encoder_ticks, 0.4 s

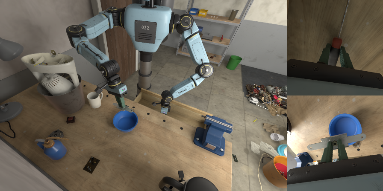R joints 84 22 -97 82 83 -61 90, 533 -32 353, 18 27 -95, -44 -84 -32, 15. L joints 34 40 -88 89 -144 56 -25, 316 215 41, 10 0 -100, -99 3 -10, 26. Torso joints 465. Camera 969 153 882, -71 -11 -70, -20 98 5
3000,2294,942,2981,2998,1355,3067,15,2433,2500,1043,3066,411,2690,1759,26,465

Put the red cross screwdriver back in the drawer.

2948,2253,943,2945,2941,1421,3155,0,2420,2465,1040,2990,410,2649,1742,0,468
